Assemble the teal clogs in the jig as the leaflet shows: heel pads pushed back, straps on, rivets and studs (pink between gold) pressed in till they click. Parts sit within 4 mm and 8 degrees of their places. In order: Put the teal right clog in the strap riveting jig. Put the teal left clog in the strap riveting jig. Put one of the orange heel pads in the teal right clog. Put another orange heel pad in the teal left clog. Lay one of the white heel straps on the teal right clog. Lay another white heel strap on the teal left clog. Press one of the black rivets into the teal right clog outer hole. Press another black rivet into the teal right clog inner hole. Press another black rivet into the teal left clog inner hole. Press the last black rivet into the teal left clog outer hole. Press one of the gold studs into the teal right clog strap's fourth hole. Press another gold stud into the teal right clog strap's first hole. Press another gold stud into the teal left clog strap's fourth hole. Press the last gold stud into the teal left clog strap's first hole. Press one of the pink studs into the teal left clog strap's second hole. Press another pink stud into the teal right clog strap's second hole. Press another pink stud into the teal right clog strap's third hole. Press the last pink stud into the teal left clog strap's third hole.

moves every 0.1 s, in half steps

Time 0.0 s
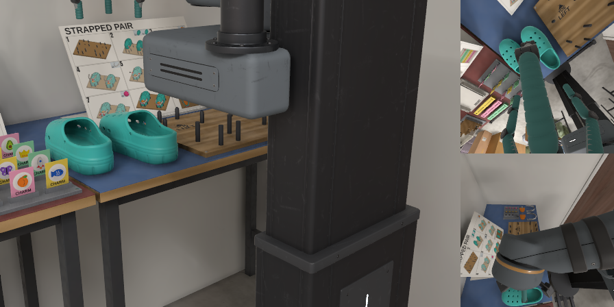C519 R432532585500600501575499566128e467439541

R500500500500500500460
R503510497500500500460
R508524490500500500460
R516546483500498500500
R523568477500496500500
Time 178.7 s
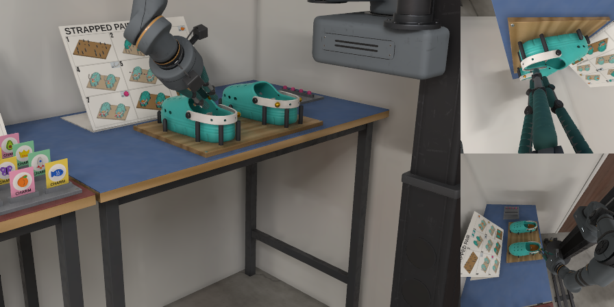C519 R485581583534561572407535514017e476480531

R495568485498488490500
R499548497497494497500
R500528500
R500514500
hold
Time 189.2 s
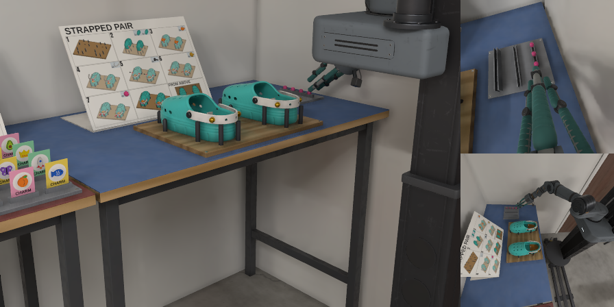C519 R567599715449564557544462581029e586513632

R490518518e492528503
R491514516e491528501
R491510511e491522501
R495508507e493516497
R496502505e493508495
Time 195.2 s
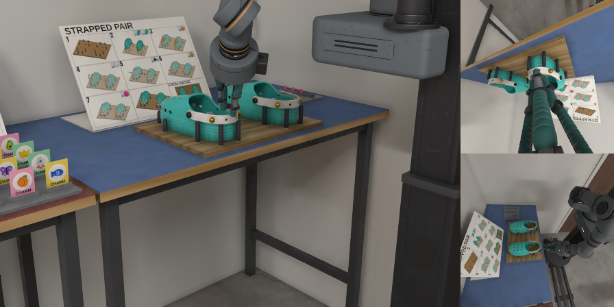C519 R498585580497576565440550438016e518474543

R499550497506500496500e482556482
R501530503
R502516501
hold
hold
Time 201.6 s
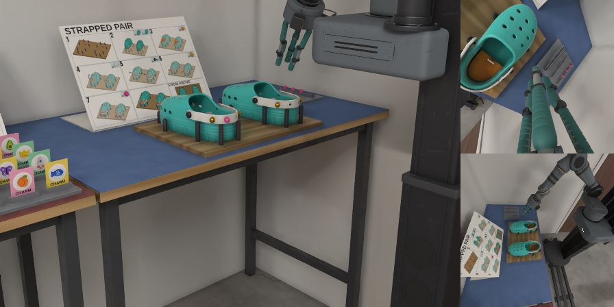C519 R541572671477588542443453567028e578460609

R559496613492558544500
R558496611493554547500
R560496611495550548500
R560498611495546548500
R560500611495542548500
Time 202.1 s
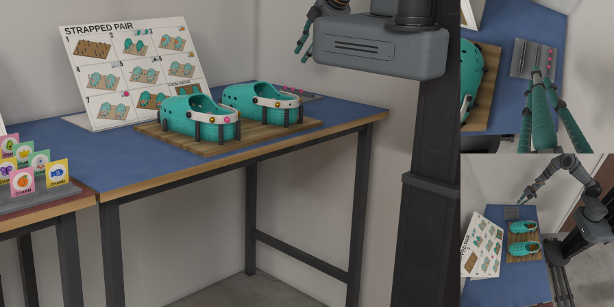C519 R557571700463578550503447585028e594468625

R551520606494538545500
R539550594495534543500
R520578571496528540500
R501594544497522533500
R491590522499514523500
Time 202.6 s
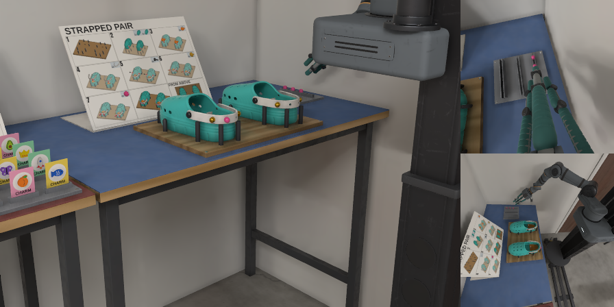C519 R565588719451566557542461582028e604490641

R486574512502506512500
R491548507
R490528502
R494516500
hold
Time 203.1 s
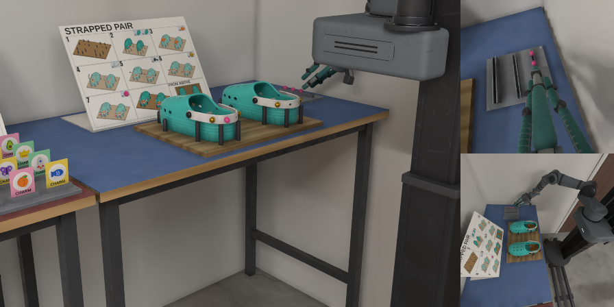C519 R563598721449564558544462581028e603503643

hold
hold
hold
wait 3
R492508508
R485514515
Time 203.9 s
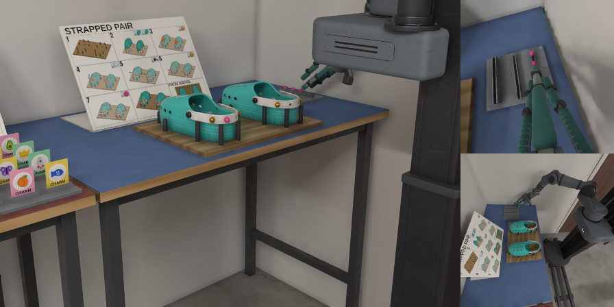C519 R562598721450564558544461581028e602504643

R480518518
R484516517
R489512511
R492506508
hold
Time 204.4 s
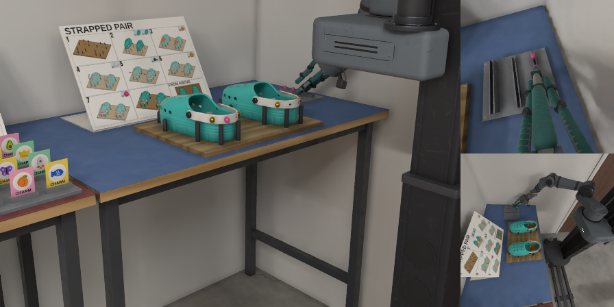C519 R558602725449564558544462581028e599509645

hold
R502500501
hold
R502500501500500500482
R500500500
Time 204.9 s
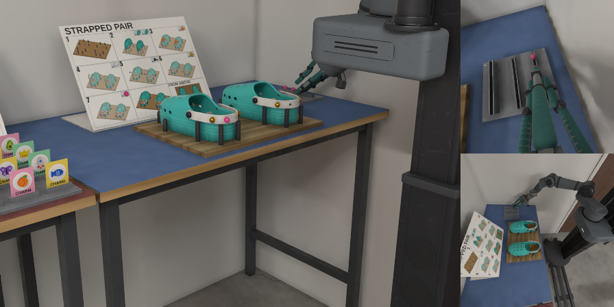C519 R559602725450564558544462581024e599509645

hold
hold
hold
hold
R500496500500500500493
R500480500
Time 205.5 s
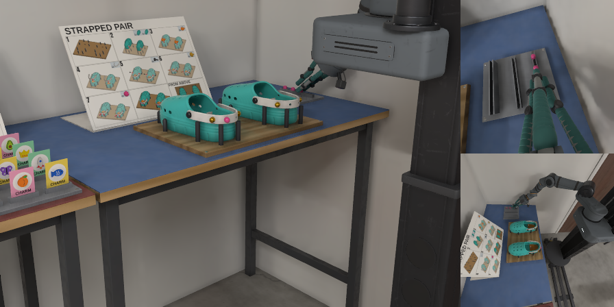C519 R558602725450564558544462581016e599509645

R500456500499498497500
R498426499502490486500
R493402495503482471500
R490392478505470457500
R482396454508460445500
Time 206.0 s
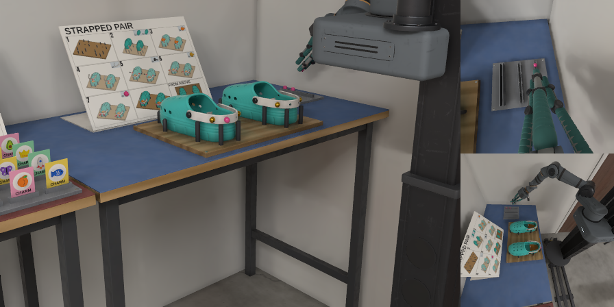C519 R558581724455571554525452584016e596485644

R478430422507452440500
R474464396507446440500
R476488386509442441500
R479500383509438443500
R480506386509434447500
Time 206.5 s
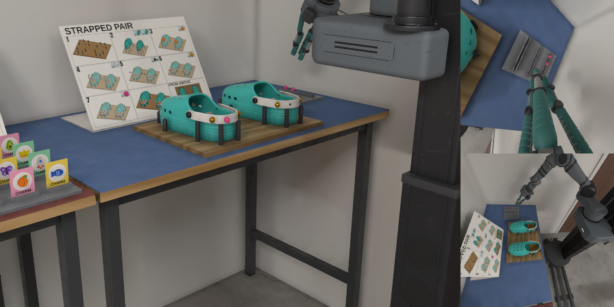C519 R552571698474585545457448573016e585463629

R481508388508432449500
R483508389509432452500
R483506389512430455500
R485506390514430456500e470478436
R487506391516430457500e464480442
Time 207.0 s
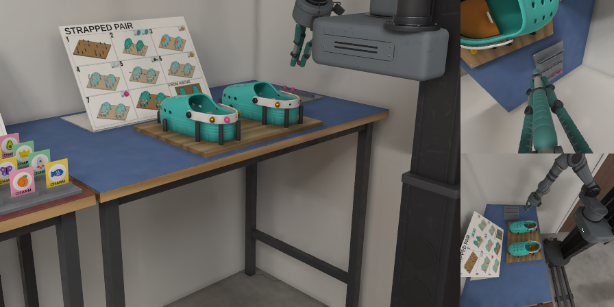C519 R548572668485589543407473523016e578456612

R485506390518430456500e455482436
R485506390521432455500e446486432
R487506384522436453500e431496426
R486508382524438452500e408504419
R485516381525442450500e384524404
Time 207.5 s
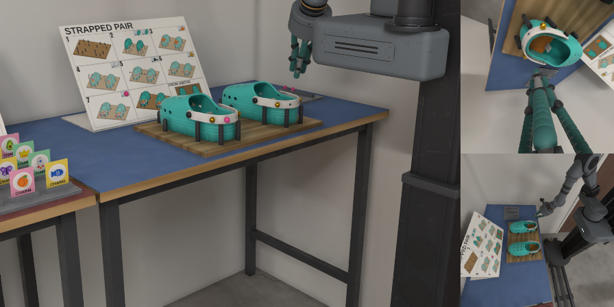C519 R544573638491584554409515461016e562454592

R485528390524448452500
R491554418523458455500
R495576450520468463500
R498576478512482477500
R501558492505492489500
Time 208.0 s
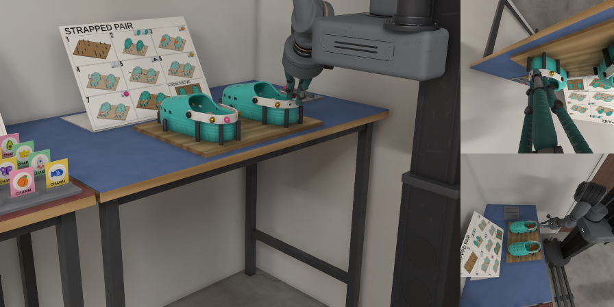C519 R541588619499573568439553441016e533476568

R501536498499496497500
R501520498
R500510500
hold
hold
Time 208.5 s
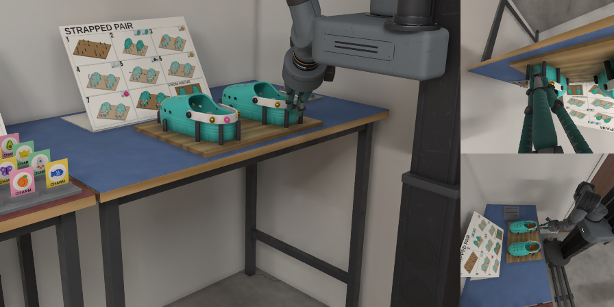C519 R541593619498574568440553440016e531481567

hold
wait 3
R499500502
R498498506
R496498509499502497500
R494500508
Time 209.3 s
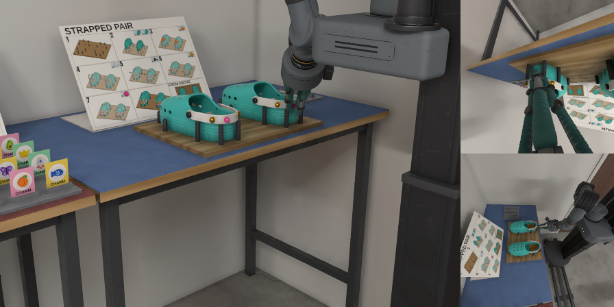C519 R541593620500574567440554440016e531481569

R494500508500502500500
R496500509
R498500510
R498500510
R496500509
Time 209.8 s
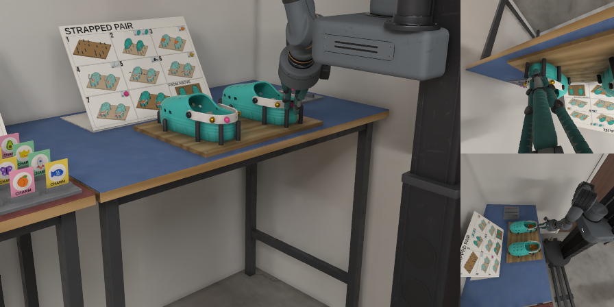C519 R540593623500574567440554441016e531481572

R496500509
R496500509
R495500511
R497502501
R496502498
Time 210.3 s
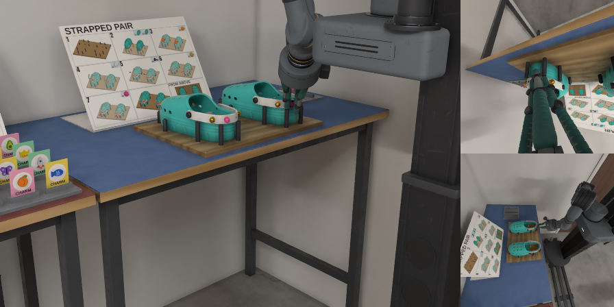C519 R540593623500574567440554441016e531480573

hold
hold
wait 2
R498500499
R499500497
R499500497
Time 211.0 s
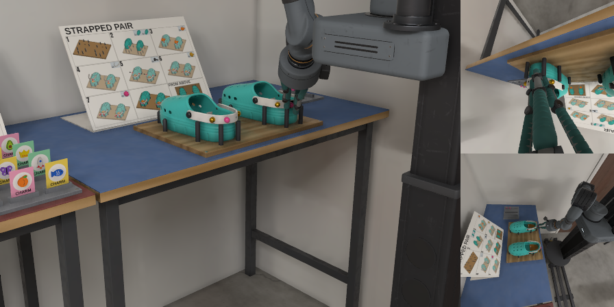C519 R540593623500574567440554441016e531481572

hold
hold
hold
R500500500500500500512
hold
hold
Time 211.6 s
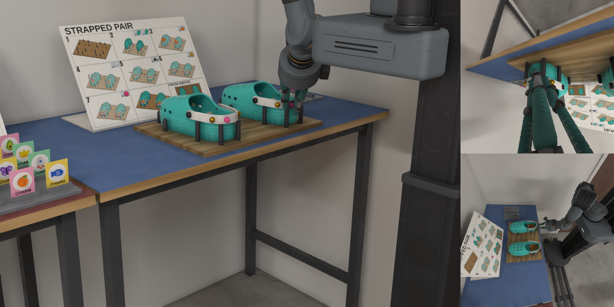C519 R540593623500574567440554441026e530481572

hold
hold
hold
R500492496
R501480487
R501464483499500502500
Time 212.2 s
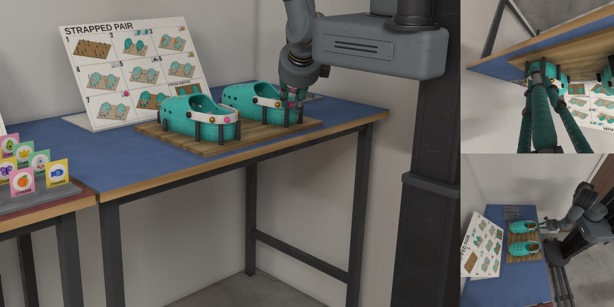C519 R540591622500574567440554441029e531479571

R498448488498504504500
R501436507493512512500
R504426532485524526500
R511438561480536537500e623408590
R517468589477546545500
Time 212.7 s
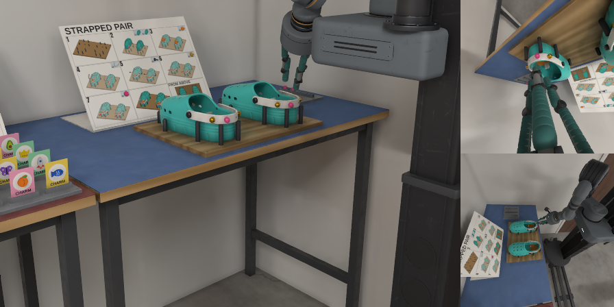C519 R540575626496580560423536448029e548457582

R519488610478554547500
R516496613478558547500
R515496610478560547500
R516496606479562545500
R519496605480566544500
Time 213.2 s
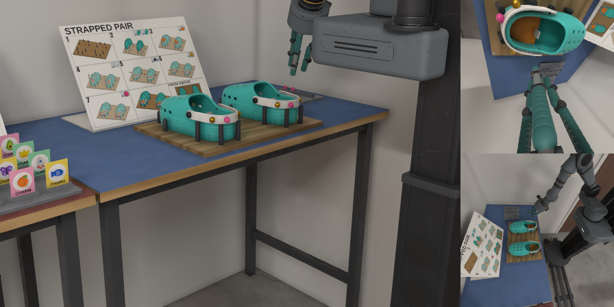C519 R545572655489588546401490495029e571454605

R515498604482566544500
R512496602484566543500
R517494600487566542500
R517496600489566543500
R518496603491566544500
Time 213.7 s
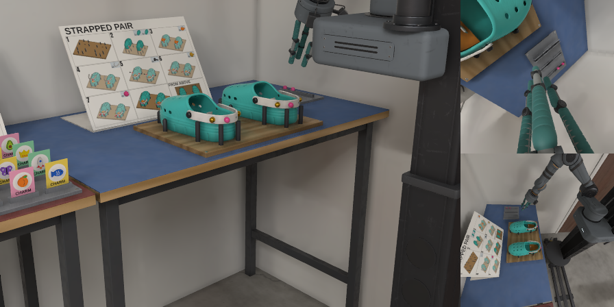C519 R550572683480589541428458556029e580458623

R521496602492564546500
R522496604492564551500
R523498605493560553500
R525500608494556556500
R523518605493552558500
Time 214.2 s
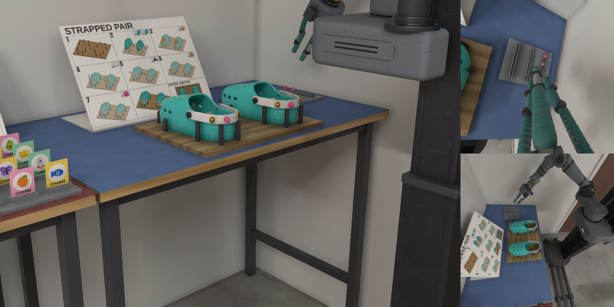C519 R556571710465581548494447584029e590468637

R517552596493548560500
R507580572495540554500
R499592545497530544500
R493584521498520532500
R492570510
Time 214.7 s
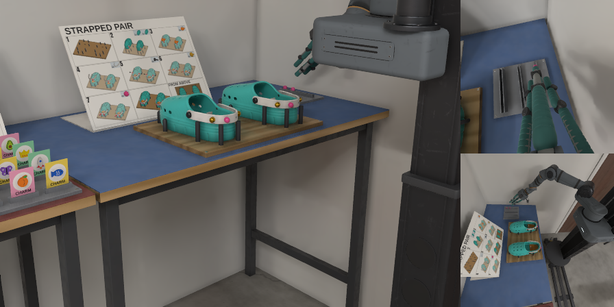C519 R557590727450566557543462582029e597497647

R491550505
R495532502
R496518500
hold
hold
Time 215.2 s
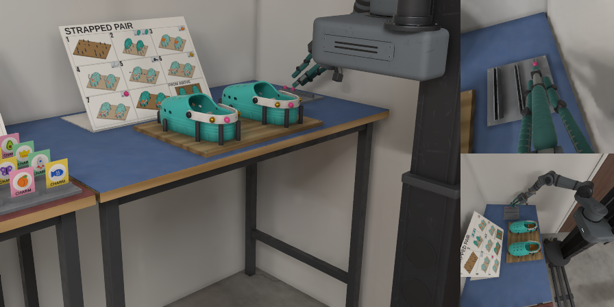C519 R556598728450565557544462581029e596505648

hold
hold
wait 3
R493508506
R488516512
R486520514501500503500
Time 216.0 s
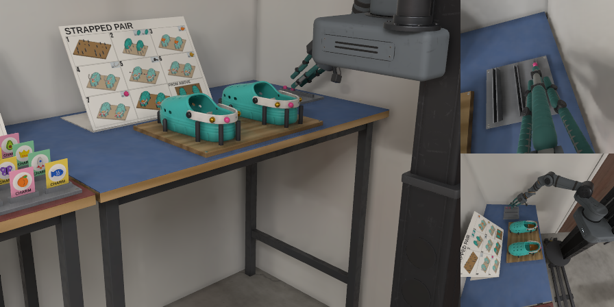C519 R555599729450565557544462581029e595507648

R488518512
R492512510
R494506508
hold
R499502502
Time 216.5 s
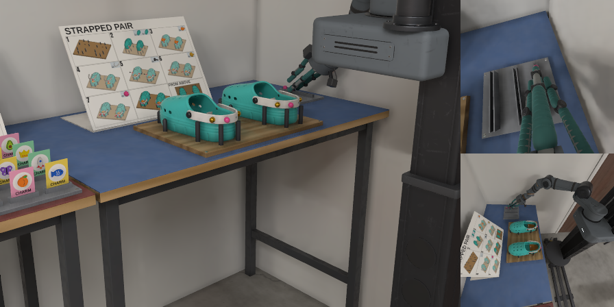C519 R553602732449564558544462581029e593512649

hold
hold
R500500500500500500482
hold
hold
hold
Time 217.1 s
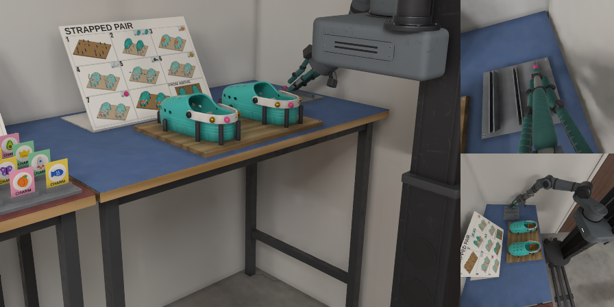C519 R553602732449564558544462581018e593512649

hold
hold
R500496500500500500492
R500480500
R500458500499502502500
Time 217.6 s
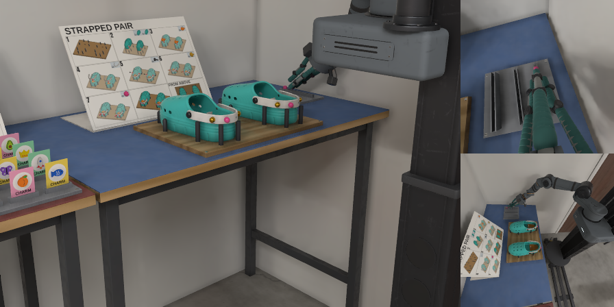C519 R553599732449564558544462581016e593511649

R500430500494506510500
R503408499489512521500
R504396486479520535500e525414487
R503400467472526547500
R505426435463530554500
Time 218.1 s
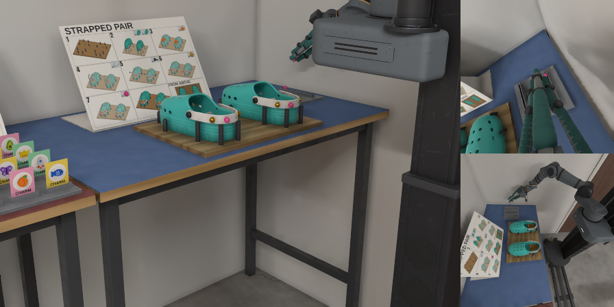C519 R554575727442558558566491575016e598490646

R505456411457532558500
R501486403453530556500
R499500402447528554500
R501506405444526551500
R500508407441528547500
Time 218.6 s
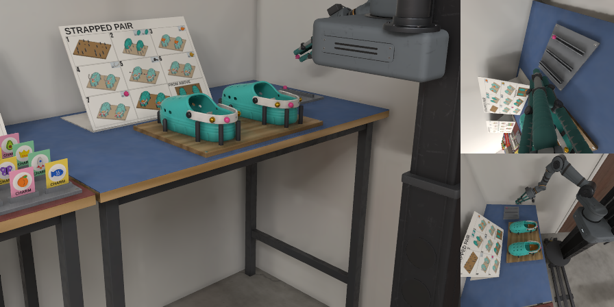C519 R555572702432553550573554542016e605479641

R499508409439528544500
R499506409436528540500
R499508409433528537500
R499506409432528533500
R498506406430528527500
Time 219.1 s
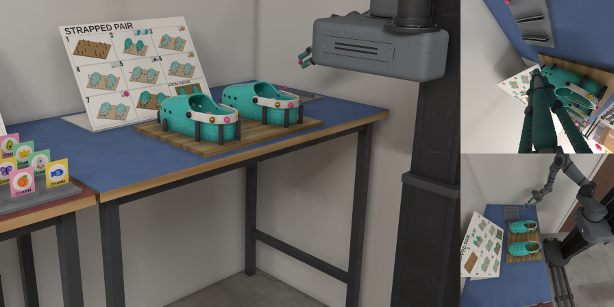C519 R555573677426556538552583480016e609475639

R496506405429530525500
R495504403429532520500
R497502399428534516500
R496502394428534511500
R495504387428536507500
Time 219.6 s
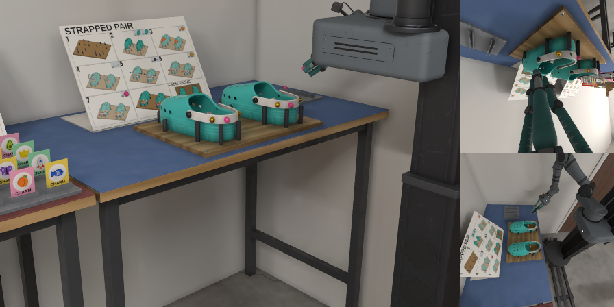C519 R554574650427564522524555420016e609469637

R494516385432536502500
R495532392438536498500e471510503
R496554420448532496500e468538519
R498572452461524495500e472562532
R498570478476514496500e484568528
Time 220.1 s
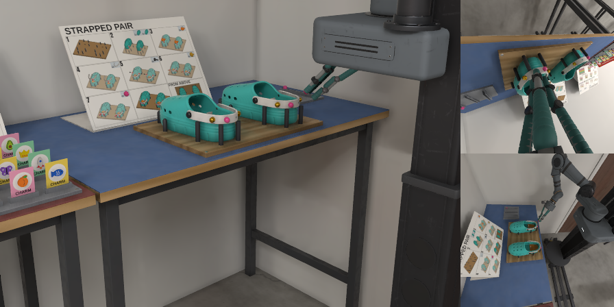C519 R553587629432573510498511401016e602475641

R500552494488506497500e492548518
R503530499e496528509
R501518498
R500508500
R499502502
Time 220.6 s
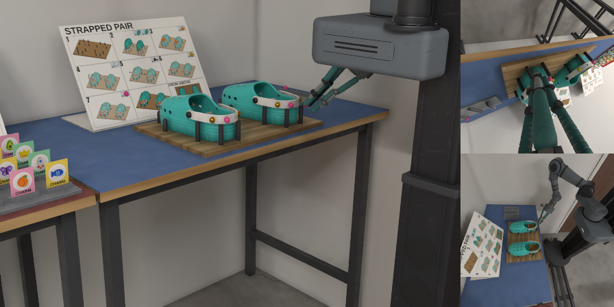C519 R553593629433574509496508400016e601484644

hold
hold
hold
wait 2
R498500499500502500500
R495498502
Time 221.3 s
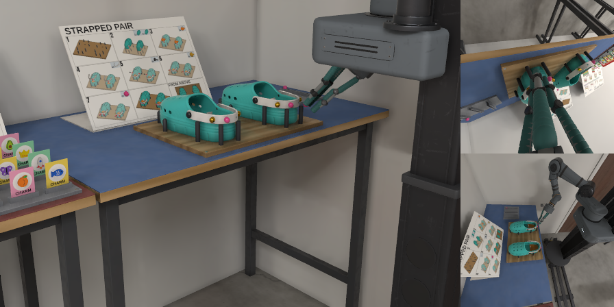C519 R553593629433574509496508400016e601484644

R493498506501502498500
R493496506
R492496503500502500500
R493496506500502500500
R493498506
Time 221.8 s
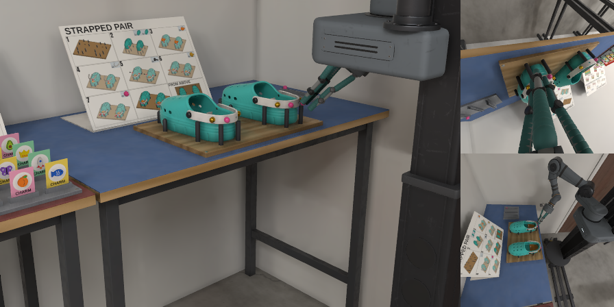C519 R551592631434575510494509401016e598482644

R491500505
R491500505
R492500503
R492500503
R491500505
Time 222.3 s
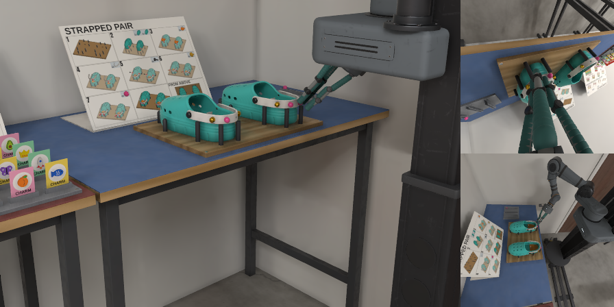C519 R549592631434575510494508401016e595482644

R489500506
R488500508
R499500502500500500500
hold
hold
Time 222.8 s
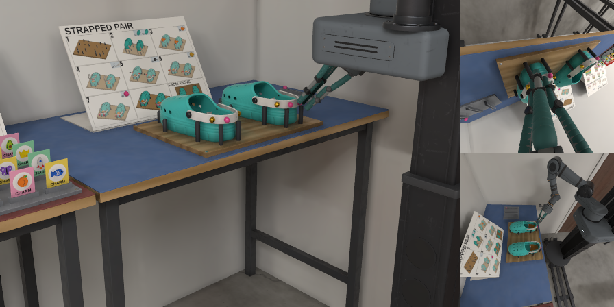C519 R549592631435575510494508400016e595481644

R499500502
hold
hold
R502500501
hold
R503500499
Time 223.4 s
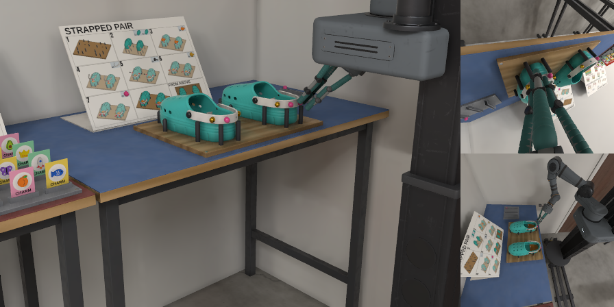C519 R549592631435575510494508400016e595482644

hold
hold
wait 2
R500498500
R501496498
R502498496
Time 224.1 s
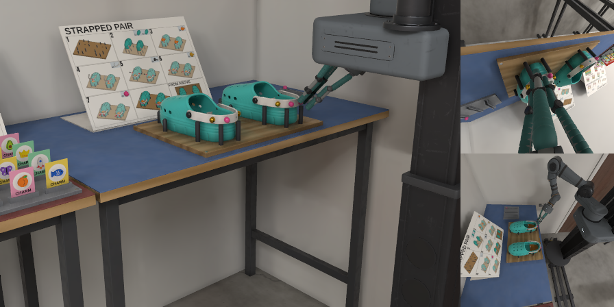C519 R549592631435575510494508400016e595481644

R502500494
R502500496
hold
hold
R500500500500500500512
hold
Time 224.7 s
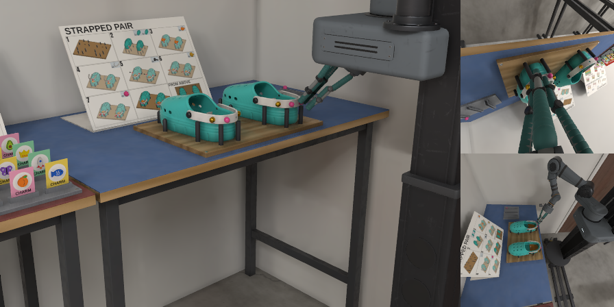C519 R550592631435575510494508400018e596481644

hold
hold
hold
hold
R505492498
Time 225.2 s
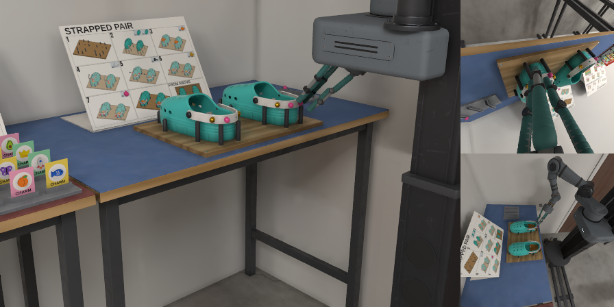C519 R550592631435575510494508400028e596481644

R514478497
R516462498504498502500
R511446500508496501500e515444465
R506438518518488503500e516430450
R506436548535474504500e530436454
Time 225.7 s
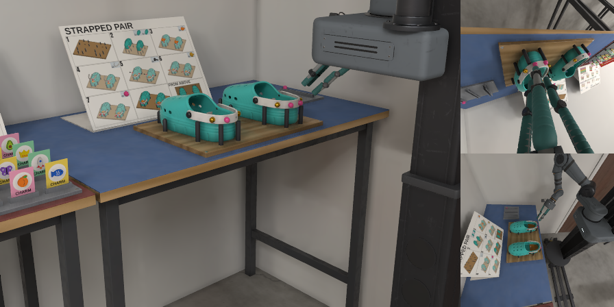C519 R553579633433573513501519402028e600469637

R507450581550464504500e538468470
R507478607562460502500
R504498614568458498500
R506500611570460494500
R505498602571462491500
